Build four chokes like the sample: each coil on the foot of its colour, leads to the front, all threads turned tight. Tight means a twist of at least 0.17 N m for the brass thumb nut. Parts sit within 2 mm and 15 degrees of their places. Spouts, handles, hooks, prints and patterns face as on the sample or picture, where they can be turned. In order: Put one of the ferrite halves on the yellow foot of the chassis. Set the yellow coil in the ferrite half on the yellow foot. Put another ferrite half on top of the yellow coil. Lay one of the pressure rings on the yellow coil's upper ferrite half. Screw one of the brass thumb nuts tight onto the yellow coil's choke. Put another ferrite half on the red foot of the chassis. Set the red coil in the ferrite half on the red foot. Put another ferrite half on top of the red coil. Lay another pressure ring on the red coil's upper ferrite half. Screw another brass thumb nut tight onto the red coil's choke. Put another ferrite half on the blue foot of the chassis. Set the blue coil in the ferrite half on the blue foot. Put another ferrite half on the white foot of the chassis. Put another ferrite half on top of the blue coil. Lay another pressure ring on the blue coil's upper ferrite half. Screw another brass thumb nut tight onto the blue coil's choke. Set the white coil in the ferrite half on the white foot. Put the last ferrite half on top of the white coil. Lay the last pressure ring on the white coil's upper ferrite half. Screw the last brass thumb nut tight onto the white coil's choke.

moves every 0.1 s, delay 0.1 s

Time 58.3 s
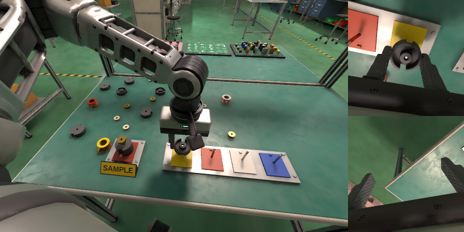C544 R619528236500600500419500558110e614507172 L509583308500600500400500510048e443504327 E524545

L500506500
L500505500
L500505500
L500505500
L500506500
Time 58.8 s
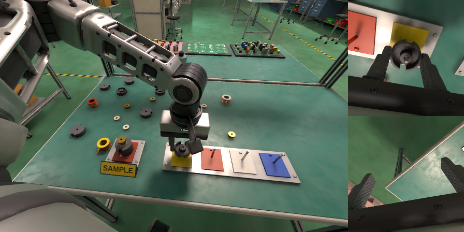C544 R619528236500600500419500558110e614507172 L509586308500600500400500510048e444505327 E524545

L500506500
L500505500
L500505500
L500505500
L500505500
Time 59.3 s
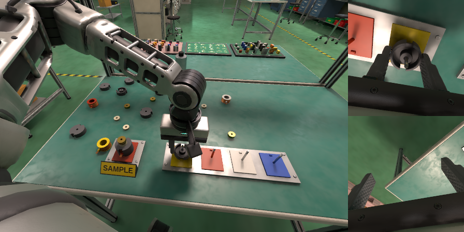C544 R619528236500600500419500558110e614507172 L509589308500600500401500510048e445507328 E524545

L500506500
L500506500
hold
L500500500
hold
hold
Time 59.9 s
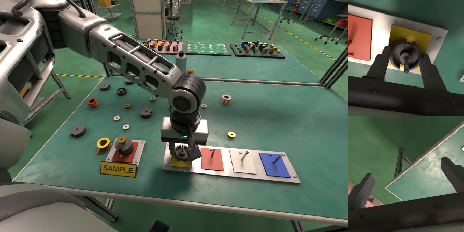C544 R619529236500600500419500558110e614507172 L509591308500600500400500510048e445508328 E524545

hold
hold
hold
L500500500500500500512
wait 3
L500499500
L500490500
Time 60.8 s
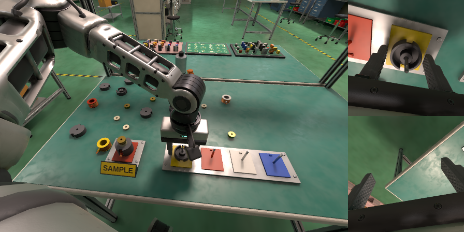C544 R619528236500600500419500558110e614507172 L509591308500600500400500510060e445508328 E524545

L500479500
L497468500500502500500
L492461502500504500487
L475466506499509500500
L455476509499515500500
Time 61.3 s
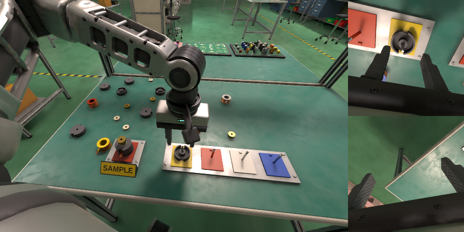C544 R619529236500600500419500558110e614507172 L506576309500600501401500515047e440503326 E524545

L442486511500521500500e432508476
L438491511500526500500e431516469
L437493510500528501500e433526463
L436494509500529501500e439532456
L436498508500529501500e445539450
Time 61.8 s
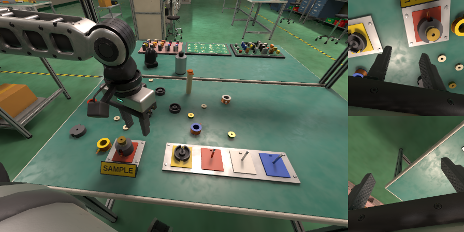C544 R619529236500600500419500558110e614507172 L475570314501600500416501555047e406509312 E524545

L437503507500529501500e455542446
L446520505500526501500
L459537504500522501500
L475539502500515501500
L489531501501509501500
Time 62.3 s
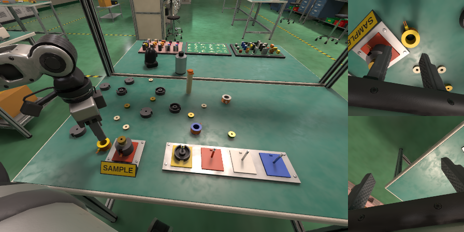C544 R619528236500600500419500558110e614507172 L447579317501600499450501587047e384529286 E524545

L497517501501504501500
L499506500
hold
L500500500
L500500500500500500508
L500503500500497500500
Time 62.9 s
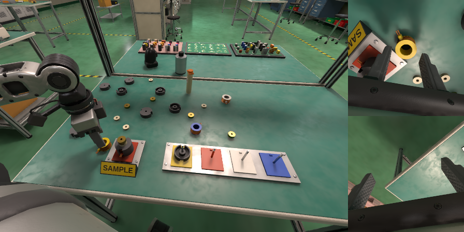C544 R619528236500600500419500558110e614507172 L446585318500600500455500589047e383531282 E524545

L500505500500494500500
L500506500500492500500
L501507500500492500500
L500510500500495500500
L500513500
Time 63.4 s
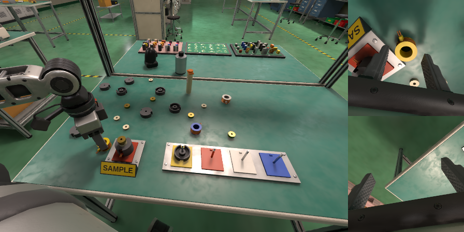C544 R619528236500600500419500558110e614507172 L446588317500600500446500584055e383531283 E524545

L500511500
L500505500500500500480
L500501500
hold
hold
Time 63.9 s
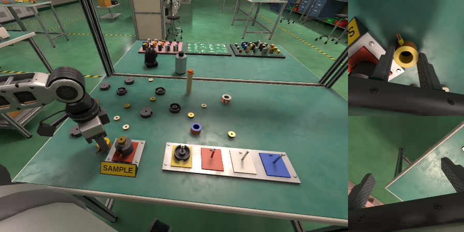C544 R619528236500600500419500558110e614507172 L446592318500600500444500583037e383531283 E524545

L500499500
L500491500
L500480500
L502464500500498500500
L506450500500497500500
L514445499500496500500
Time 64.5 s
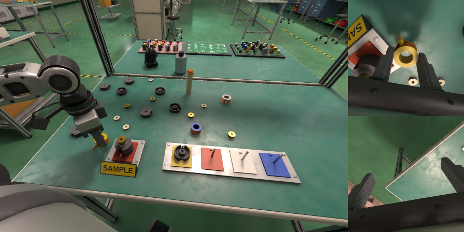C544 R619528236500600500419500558110e614507172 L446586317500600500444500583037e383531283 E524545

L523448498500494500500
L537463497499493500500
L550481495499493500500e533463546
L557496494500493500500e541461546
L559505493500493500500e548465544
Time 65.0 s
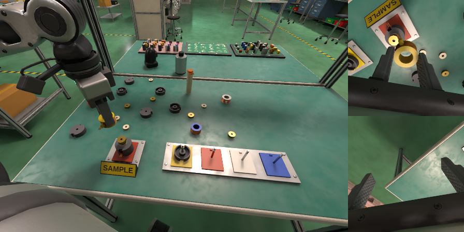C544 R619528236500600500419500558110e614507172 L462561316500600500435500576037e393518300 E524545

L560510492500493500500e554471541
L560511491500493499500e560478536
L560512490500493499500e563483530
L558515489500494499500e564488524
L546520491500495499500
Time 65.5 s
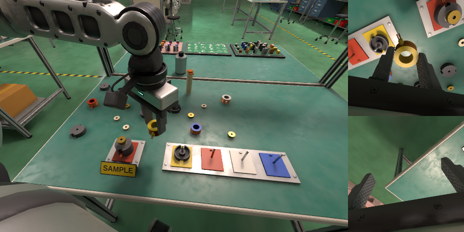C544 R619528236500600500419500558110e614507172 L494565311499600500426499567037e423503321 E524545

L532523494500497499500
L517520497
L506513499
hold
hold
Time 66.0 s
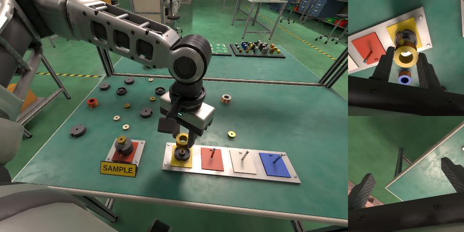C544 R619528236500600500419500558110e614507172 L509575308500600500423500563037e441504326 E524545

hold
L500501500
L501502501500499500500
L501503501
L500504500500499500500
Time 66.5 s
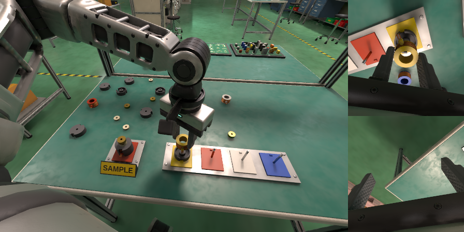C544 R619528236500600500419500558110e614507172 L509576308500600500422500563037e441504326 E524545

L500505500
L500505500
L500505500
L500505500
L500506500
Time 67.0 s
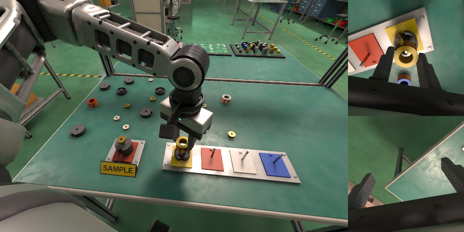C544 R619528236500600500419500558110e614507172 L509579308500600500422500562037e441505327 E524545

L500506500
L500505500
L500505500
L500506500
L500506500
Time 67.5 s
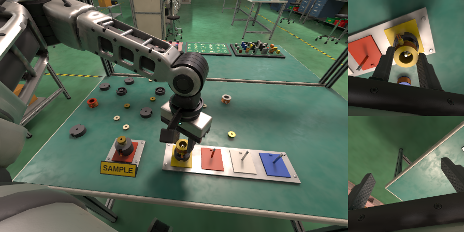C544 R619528236500600500419500558110e614507172 L509582308500600500422500562037e442507327 E524545

L500505500
L500505500
L500506500
L500506500
L500505500
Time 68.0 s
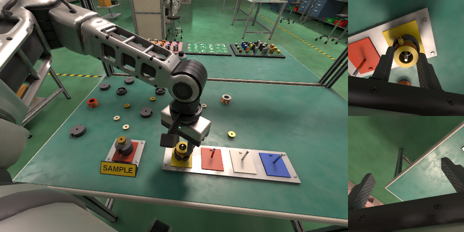C544 R619528236500600500419500558110e614507172 L509585308500600500422500562037e442509328 E524545

L500505500e502499500
L500506500
L500505500
L500503500
L500502500
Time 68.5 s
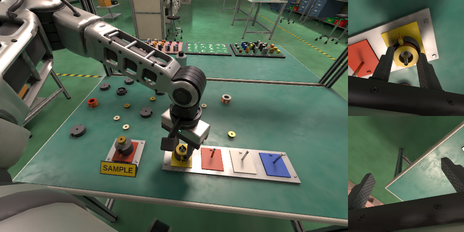C544 R619528236500600500419500558110e614507172 L509588308500600500422500562037e443509328 E524545

hold
L500500500
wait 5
L500500500500500500512
hold
hold
L500493500
L500482500
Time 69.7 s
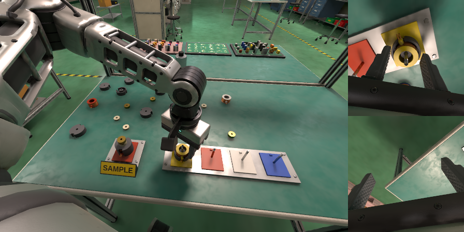C544 R619528236500600500419500558110e614507172 L509587308500600500422500562049e443509328 E524545

L495470501
L488462503500499500515
L472467507
L455480512500499500500
L443492515500498500500e436509476
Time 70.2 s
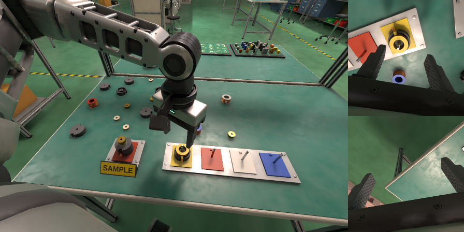C544 R619528236500600500419500558110e614507172 L503573310500600500421500562064e433504325 E524545

L440499516e437517470
L440503515500498501500e440523465
L440504516500497501500e445529460
L440503516500497501500e451532456
L439503516500498501500e459532453
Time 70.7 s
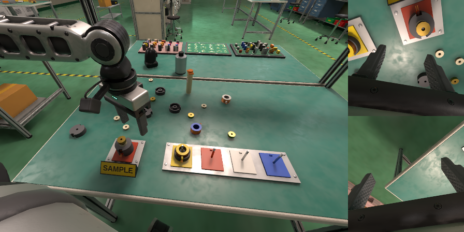C544 R619528236500600500419500558110e615507172 L472571318501600500419500559064e400514308 E524545

L439503516500498501500
L439504516500497501500
L439504517500497501500
L439505517500498501500e488525464
L443513515500498501500e492523469
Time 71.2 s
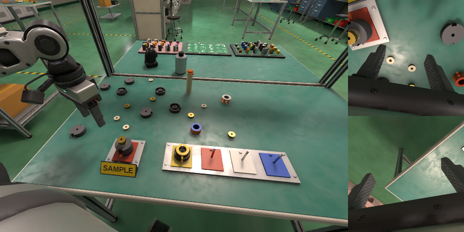C544 R619528236500600500419500558110e615507172 L439573327501600500416501555064e383530283 E524545

L450524513500498501500
L464529510
L481527506
L493518502
hold
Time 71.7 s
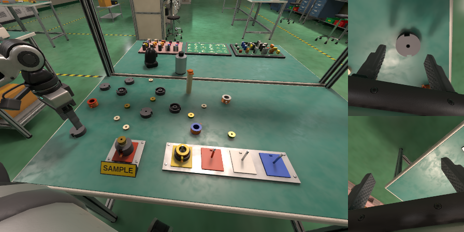C544 R619528236500600500419500558110e615507172 L418584332501600499415501553064e380537271 E524545

hold
hold
L500510501
L500520501
L500521501
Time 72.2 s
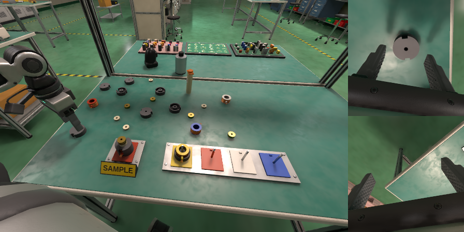C544 R619528236500600500419500558110e615507172 L417587333500600500415500553064e380537271 E524545

L500515500e500503499
L500508500
L500503500501499500480
L500501500
L500500500500500500500
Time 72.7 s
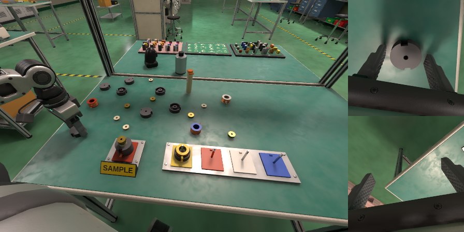C544 R619528236500600500419500558110e615507172 L417594333500600500415500553050e380538271 E524545

hold
L500499500
L500491500
L502479500
L509465498500499500500
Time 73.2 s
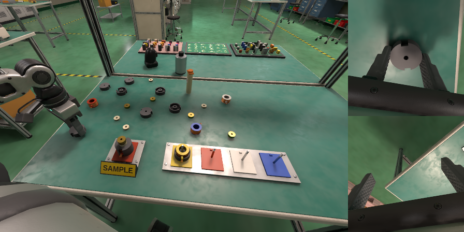C544 R619528236500600500419500558110e615507172 L417593333500600500415500553048e380538271 E524545

L519455495
L534460491500499500500
L546471488
L554483486499498500500
L557490485
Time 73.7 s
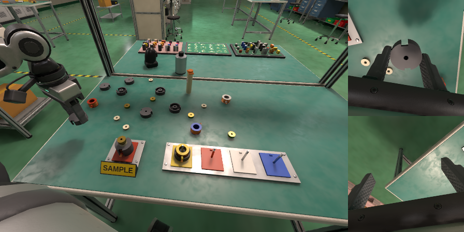C544 R619528236500600500419500558110e615507172 L431574329500600501414499551048e381533278 E524545

L558493485500498499500
L558494485500497499500
L558494484e531468544
L558494484500498499500e538464543
L558493485500497499500e545464541
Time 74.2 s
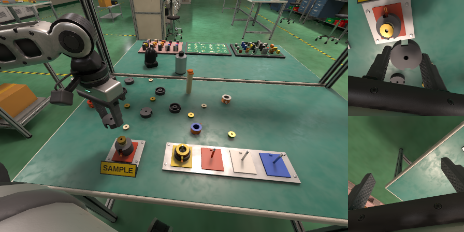C544 R619528236500600500419500558110e615507172 L461569321499600500412499548048e393519300 E524545

L559494485e553469539
L559494485499498499500e557472534
L559495485500498499500e560475528
L557502486500498499500e562481522
L552511487
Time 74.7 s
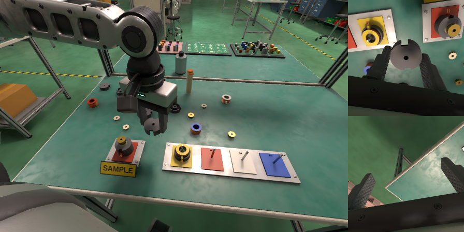C544 R619528236500600500419500558110e615507172 L489566313499600500410499545048e421502320 E524545

L536522491500499499500
L520527496
L509522499
L503513500
L500506501
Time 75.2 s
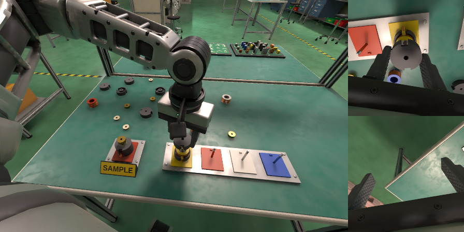C544 R619528236500600500419500558110e615507172 L509576308500600500410500543048e441503326 E524545

hold
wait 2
L500500500
L501502500
L501504500
L500505500
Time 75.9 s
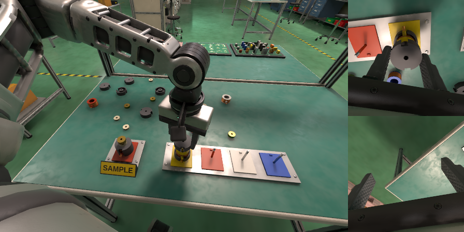C544 R619528236500600500419500558110e615507172 L509578308500600500410500543048e442504326 E524545

L500505500
L500505500
L500505500
L500505500
L500506500
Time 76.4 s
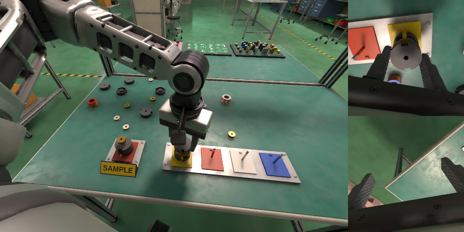C544 R619528236500600500419500558110e615507172 L509580308500600500410500543048e442505327 E524545

L500506500
L500506500
L500505500
L500505500
L500505500
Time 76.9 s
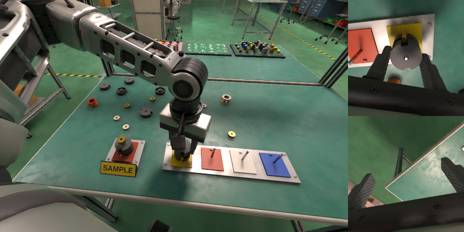C544 R619528236500600500419500558110e615507172 L509584308500600500410500543048e443507328 E524545

L500506500
L500506500
L500504500
hold
hold
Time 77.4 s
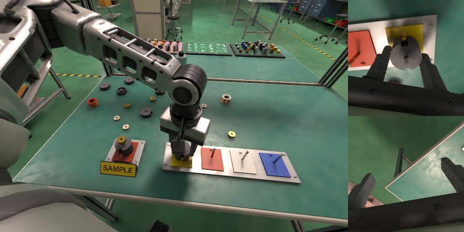C544 R619528236500600500419500558110e615507172 L509587308500600500410500543048e443508328 E524545

L500501500500500500512
hold
hold
hold
L500495500e501493498
L500485500
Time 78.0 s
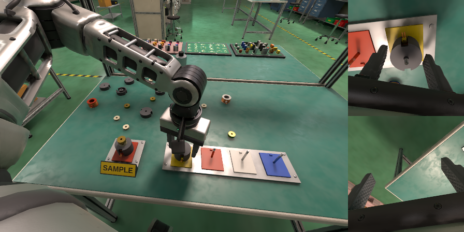C544 R619528236500600500419500558110e615507172 L509587308500600500410500543060e443509328 E524545

L497477502500499500500
L491474505500498500500
L479479512499496500479
L463489522499492500500
L452499528500489500500
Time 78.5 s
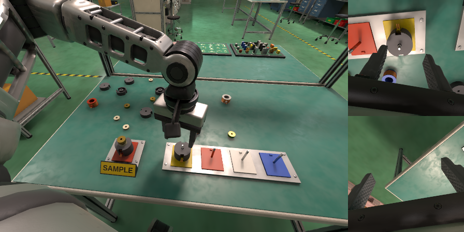C544 R619528236500600500419500558110e615507172 L504576311500600500408500540048e436504325 E524545

L448505530500488500500e445514479
L448506530500487500500e449516475
L447507530500486501500e454518473
L447509530500487501500e460519472
L449512530501489501500
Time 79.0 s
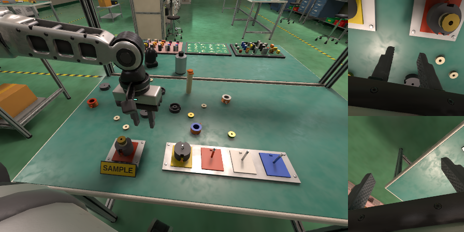C544 R619528236500600500419500558110e615508172 L477578327501600499402501518039e407512313 E524545

L459515524501491501500
L473516515500494501500
L487513508
hold
L499502501
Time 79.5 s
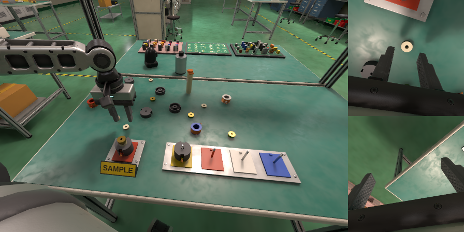C544 R619528236500600500419500558110e615507172 L459585337500600499400500504039e396519304 E524545

L500500500
hold
L501506500
L500517500
L500523501
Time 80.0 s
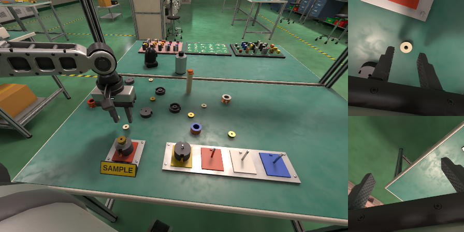C544 R619528236500600500419500558110e615507172 L459587337500600500400500504039e396520304 E524545

L500520500
L500513500
L500506500
L500502500501500499480
hold
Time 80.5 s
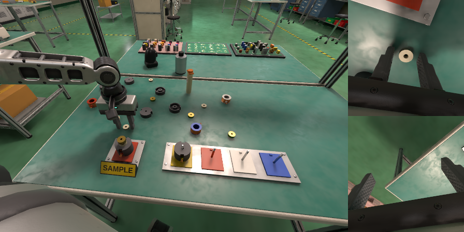C544 R619528236500600500419500558110e615507172 L459595337500600500400500504039e397521306 E524545

L500500500500500500500
hold
L501495500
L502486499500500500497
L512477493
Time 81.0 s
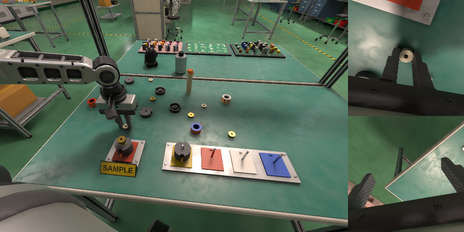C544 R619528236500600500419500558110e615507172 L459593337500600500400500504021e396521305 E524545

L528473483
L542474476500501500500
L550479471500502500500
L552483470499502500500
L553484469499502500500
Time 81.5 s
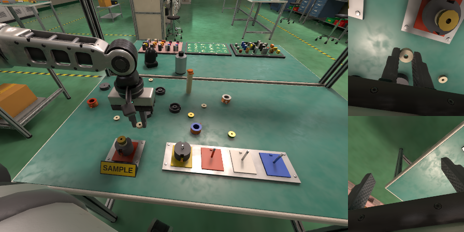C544 R619528236500600500419500558110e615507172 L478581326500600501400500506021e405515313 E524545

L553485469500502500500e553478525
L554486469500502500500e558478521
L548493473e554484515
L537503479
L522509487
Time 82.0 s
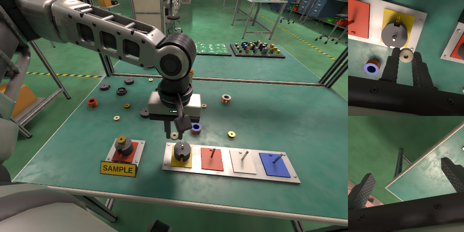C544 R619528236500600500419500558110e615507172 L505575310499600500400499509021e434505325 E524545

L509509495500501499500
L502507499
hold
hold
hold
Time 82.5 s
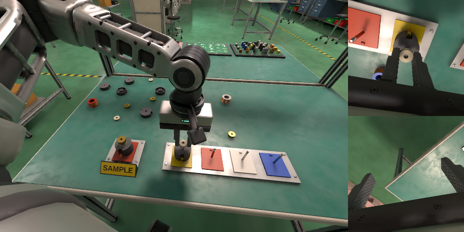C544 R619528236500600500419500558110e615507172 L509578308500600500400500510021e441506327 E524545

L499501501
L499502501
L500504500
L500505500
L500506500
L500506500
